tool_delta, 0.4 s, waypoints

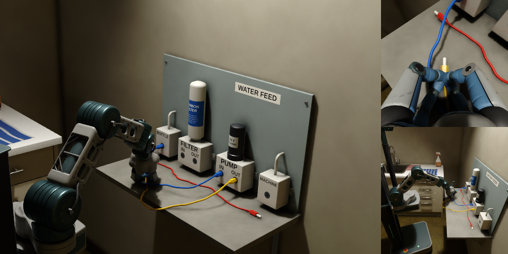R -135 825 1731, 1 76 65, 70 45 -55, 2, tips 0 -10 150, 6 0 147, 0 11 152, -11 0 152. Base. Camera 1698, 1 34 94, 100 -4 0

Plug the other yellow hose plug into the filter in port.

R529495485491508514498t500524482i467500469m500459460r541500459 B500500500
